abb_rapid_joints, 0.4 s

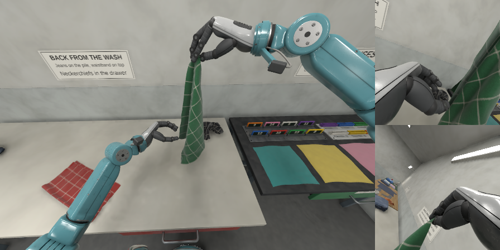R joints 86 42 -59 102 111 -34 -18, 490 -22 1402, 26 70 -67, 23 63 75, 0, tips 10 44 123, 21 46 124, 5 54 127. L joints 15 19 -19 109 50 -39 46, 502 53 1105, 17 -92 -36, -98 -12 -14, 36, tips 15 -21 124, 21 -72 125, 4 -72 125. Torso joints 437. Base. Head 0 42. Camera 115 0 1501, 74 0 -67, 0 -100 0
T_ROB_R: MoveAbsJ [86.2,42.2,-58.6,101.9,111.2,-34.0,-18.2], vmax, fine, tool0;
T_ROB_R: g_MoveTo 0.0;
T_ROB_R: Set_thumb [9.6,44.4,123.4];
T_ROB_R: Set_index [20.8,46.3,124.2];
T_ROB_R: Set_middle [5.1,54.2,127.4];
T_ROB_L: MoveAbsJ [14.7,18.7,-18.8,109.4,49.9,-39.1,45.6], vmax, fine, tool0;
T_ROB_L: g_MoveTo 36.1;
T_ROB_L: Set_thumb [15.0,-21.1,124.2];
T_ROB_L: Set_index [21.1,-71.9,125.3];
T_ROB_L: Set_middle [4.1,-72.4,125.3];
Set_torso [437.3];
Set_base [0.0,0.0,0.0];
Set_head [0.0,42.1];

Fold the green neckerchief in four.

T_ROB_R: Set_thumb [18.6,73.4,108.6];
T_ROB_R: Set_index [18.7,28.2,114.6];
T_ROB_R: Set_middle [5.1,39.3,119.6];
T_ROB_L: MoveAbsJ [15.4,16.4,-20.3,106.8,48.2,-37.9,45.0], vmax, fine, tool0;
T_ROB_L: g_MoveTo 36.4;
T_ROB_L: Set_thumb [15.2,-20.9,124.2];
T_ROB_L: Set_index [21.1,-72.2,125.3];
T_ROB_L: Set_middle [4.1,-72.6,125.4];
Set_head [0.0,42.3];
